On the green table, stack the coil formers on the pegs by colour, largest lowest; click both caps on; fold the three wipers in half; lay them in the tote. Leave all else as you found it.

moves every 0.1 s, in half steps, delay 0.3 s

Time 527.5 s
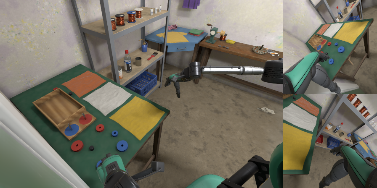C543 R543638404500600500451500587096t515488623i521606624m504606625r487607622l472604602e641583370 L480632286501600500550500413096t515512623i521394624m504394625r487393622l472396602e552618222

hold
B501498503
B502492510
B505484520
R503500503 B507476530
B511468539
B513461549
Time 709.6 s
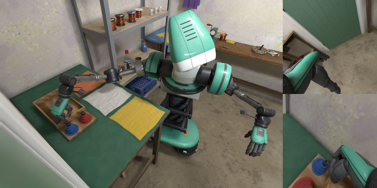C543 R399651357500600498454498411000t521544580i517550625m506544574r490540566l478538560e445642445 L655700350500600501538499593096t515512623i521394624m504394625r487393622l472396602e665675450

R498506499503500500500i498509502
R498502496i498508501
R498496493i499507501
R498494493
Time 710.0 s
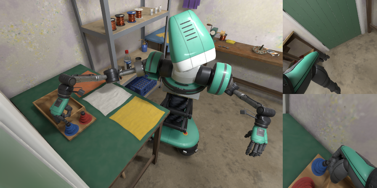C543 R399651357500600498454499411000t521544580i517552626m506544574r490540566l478538560e445642445 L655699350500600500538500593096t515512623i521394624m504394625r487393622l472396602e665675450

R499492494i500499500
Ri501493499
Ri501492499
Ri501495499
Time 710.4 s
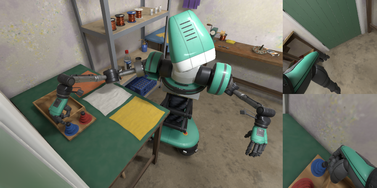C543 R398650356500600500454500411000t521544580i515559627m506544574r490540566l478538560e445641443 L655699350500600501538499593096t515512623i521394624m504394625r487393622l472396602e665675450

Ri501495499
Rt500501502i500499500
Rt499498518i498514503
Rt496481538i497536503
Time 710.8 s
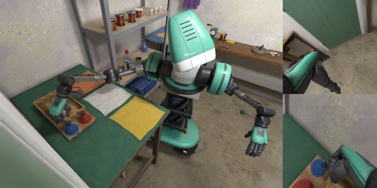C543 R399649356500600500454500411000t521544580i517551626m506544574r490540566l478538560e445641443 L655699350500600501538500593096t515512623i521394624m504394625r487393622l472396602e665675450

Rt495458540i499545500l500501500
Rt495449522i500540495l501501500
Rt498464505
Rt499483498
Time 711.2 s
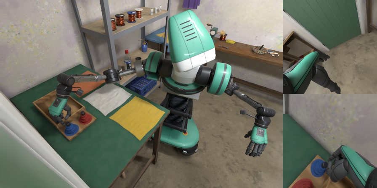C543 R399649356500600500454500411009t519535611i514574629m506544574r490540566l478538560e445641443 L655699350500600501538500593096t515512623i521394624m504394625r487393622l472396602e665675450

Rt500493498
Rt500497499
hold
hold
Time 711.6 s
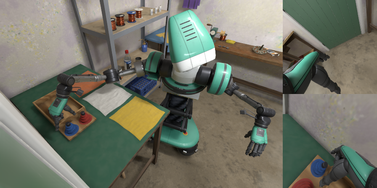C543 R399649356500600500454500411068t515490624i515603625m506544574r490540566l479539560e445641443 L655699350500600501538499593096t515512623i521394624m504394625r487393622l472396602e665675450

hold
Rt500510502i500496501
Rt500515502i500490501
Rt500515501i500489500
Rt500511500i500492499
Rt500509499i500492499
Rt500512500i500488500
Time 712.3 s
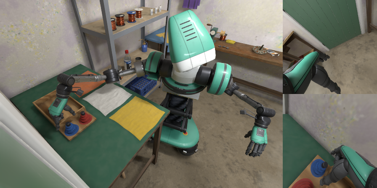C543 R399649356500600500454500411059t515497625i515597626m506544574r490540566l479539560e445641443 L655700350500600501538499593096t515512623i521394624m504394625r487393622l472396602e665675450

Rt500512500i500487500
Rt500511500i500488500
Rt500500499i500498500l500500499
Rt500504499i501494499m500500498r500500498l500500498
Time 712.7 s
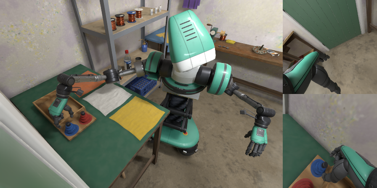C543 R399649356500600500454500411038t515511624i515584625m506544574r490540566l479539560e445641443 L655700350500600501538499593096t515512623i521394624m504394625r487393622l472396602e665675450

Rt500501500i500497500m500499500r499500500l500500499
Rt500503500r500500501l500500501
Rt500501500i500499500m500500501r500500501l500500501
Rt500506499i500493499m500501498r500500499l501500499
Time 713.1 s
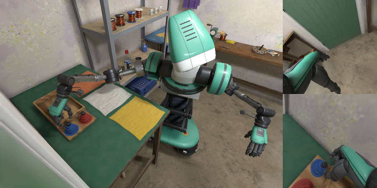C543 R399649356500600500454500411025t515519624i515574625m506544574r490540565l479539559e445641443 L655700350500600501538499593096t515512623i521394624m504394625r487393622l472396602e665675450

Rt500499500i499500500m500501500r500500501l501500500
Rt500503500i500497500r500500499
R502504501t500499501i500503501r500500501
R502514501
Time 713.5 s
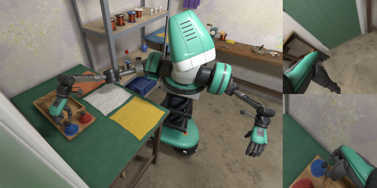C543 R399649356500600500454500411017t515524624i515568625m506544573r490540565l479539559e445641443 L655700350500600501538499593096t515512623i521394624m504394625r487393622l472396602e665675450

R502522501
R502526501
R500522500
R500512500
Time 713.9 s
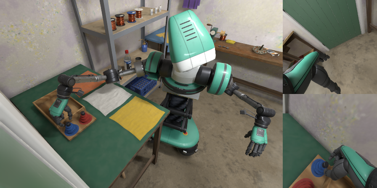C543 R399651356500600500454500411020t515523624i515571626m506544574r490540566l479539560e445641443 L655700350500600501538499593096t515512623i521394624m504394625r487393622l472396602e665675450

hold
hold
Rt500502500i500497500
Rt500508500i500491500
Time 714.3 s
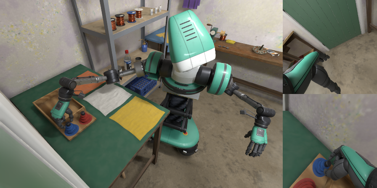C543 R399655356500600500454500411020t515523624i515571626m506544574r490540566l479539560e445643445 L655700350500600501538499593096t515512623i521394624m504394625r487393622l472396602e665675450

Rt500512500i501488500
Rt500505499i500494499r500500499
Rt500508498i501491497m500500497r500500497l500500498
Rt501512496i502487495l500500497
Rm500500497r500500497
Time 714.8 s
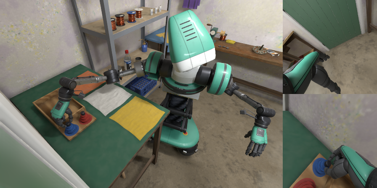C543 R399655356500600500454500411010t515529625i515564626m506544574r490540566l479539560e445643445 L655700350500600501538499593096t515512623i521394624m504394625r487393622l472396602e665675450

Rt501513496m500500497r500500497l501500497
Rm500500497r500500497
Rt501512497m500500497r500500497l501501498
Ri502487496m500500497r500500497l500500498
hold
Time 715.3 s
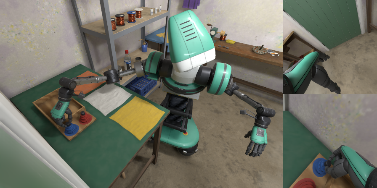C543 R399655356500600500454500411007t515531624i516563625m506544570r490540562l479539556e445643445 L655700350500600501538499593096t515512623i521394624m504394625r487393622l472396602e665675450

Rm500500497r500501498l500500498
hold
Rm500500497r500501498l500501499
hold
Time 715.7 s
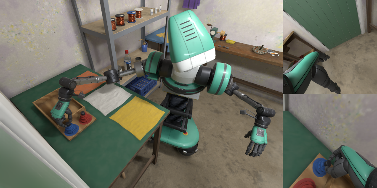C543 R399655356500600500454500411007t515531624i516563625m507544567r490540559l479539554e445643445 L655700350500600501538499593096t515512623i521394624m504394625r487393622l472396602e665675450

hold
R502498501m500501499r499502499l500501499
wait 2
R502496501
hold
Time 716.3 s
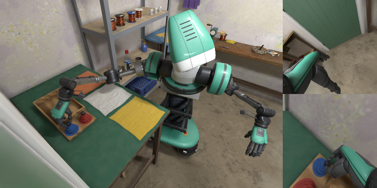C543 R399655356500600500454500411007t515531624i516563625m507545563r490542556l478541551e445643445 L655700350500600501538499593096t515512623i521394624m504394625r487393622l472396602e665675450

hold
hold
hold
R502494501
hold
hold
R502498501
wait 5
Rt501507498i501492498
Rt500501500i500499500
Rt500499500i500501500
Rt500498500i500501500
Rt500498500i500501500
Rt500497500i500502500
Rt500493500i500507499m500499503r500499502l500499501
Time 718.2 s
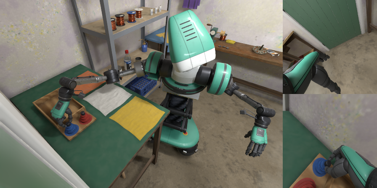C543 R399655357500600500454500411010t515530624i516565626m507545562r490542556l478541551e445643445 L655700350500600501538499593096t515512623i521394624m504394625r487393622l472396602e665675450

Ri500505500m500498507r500499504l500499503
Rm500498508r500497505l501497504
Rm500499507r500499506l501499505
Rm500500505
Rr500501503l500501503
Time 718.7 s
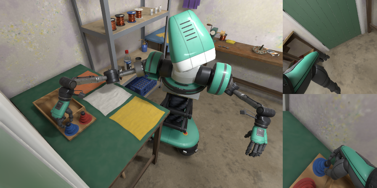C543 R399655357500600500454500411018t515524624i516571625m507544566r490541558l478541552e445643445 L655700350500600501538499593096t515512623i521394624m504394625r487393622l472396602e665675450

Rr500500502l500500502
Ri499500499r500500502
Rl501500501
hold
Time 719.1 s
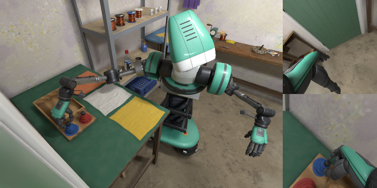C543 R399655357500600500454500411020t515523624i516571626m507543573r490541564l478540558e445643445 L655700350500600501538499593096t515512623i521394624m504394625r487393622l472396602e665675450

hold
R500484500
R503468500t500496500i500503500
R520460501500498500500t500491500i500509500
R540468505t500488500i500512500
R558478509500498500500
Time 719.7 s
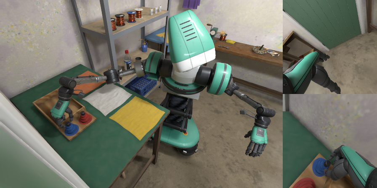C543 R399653357500600500454500411020t515522624i515571625m507543574r490541566l479539559e445643445 L655700350500600501538499593096t515512623i521394624m504394625r487393622l472396602e665675450

R569490510t500495500
R576496511501496498500
R578496512t500499500
R578496512
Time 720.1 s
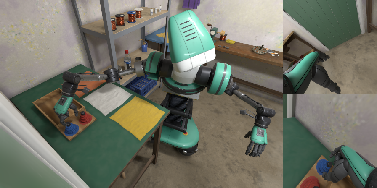C543 R408647358500600500455500411037t515511624i515583625m507543574r490541566l479539559e445642446 L655700350500600501538499593096t515512623i521394624m504394625r487393622l472396602e665675450

R577498514500498500500
R574502520500496500500
R571508527501496498500
R570510532501496498500
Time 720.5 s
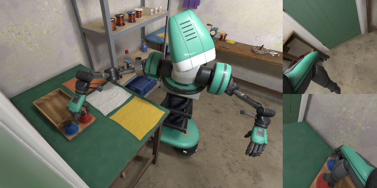C543 R424647360500600500456500410039t515509624i515584625m507543574r490541566l479539559e444644452 L655700350500600501538499593096t515512623i521394624m504394625r487393622l472396602e665675450

R569510533e497484547
R569510533501496498500
R567510532
R556508526
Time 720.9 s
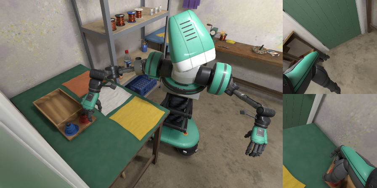C543 R438648366499600500459500409039t515509624i515584625m507543574r490541566l479539559e444644460 L655700350500600501538499593096t515512623i521394624m504394625r487393622l472396602e665675450

R542506519500498500500
R522504511
hold
hold
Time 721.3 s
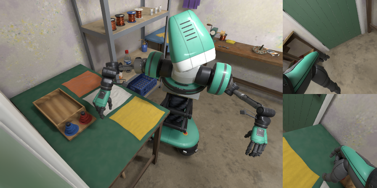C543 R451650371500600500460500408039t515509624i515584625m507543574r490541566l479539559e444640468 L655700350500600501538499593096t515512623i521394624m504394625r487393622l472396602e665675450

hold
hold
hold
Rt500498501i501504501m499500505r500499501
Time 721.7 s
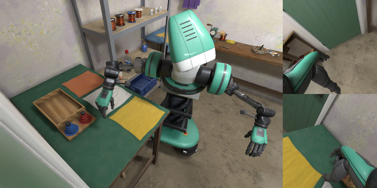C543 R452651372500600500461500408039t515509624i515584625m507543574r490541566l479539559e444639470 L655700350500600501538499593096t515512623i521394624m504394625r487393622l472396602e665675450

Rt500491501i502511502m499503521r500497512l501498506
Rt500484500i504516501m498524542r499508537l501500526
Rt500483498i505513499m498555543r495544553l497523545
Rt500488498i504510498m499552527r498566539l490557538
Rm500536507r499548516l492562514
Rm500516500r501522500l496537497
